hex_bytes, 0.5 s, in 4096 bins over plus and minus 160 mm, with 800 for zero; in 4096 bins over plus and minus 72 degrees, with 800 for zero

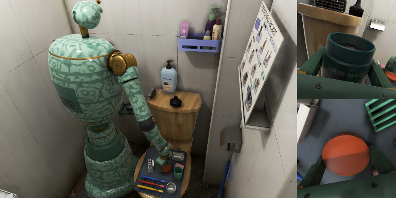R 22 1208 843, 1 100 -1, 67 0 74, 82. L -197 990 1214, 99 0 -11, -11 1 -99, 76. Base. Camera 1228, -4 60 80, 100 7 0

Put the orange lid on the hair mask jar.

80D8026E67FE8007E359780080080080080080066A800800800
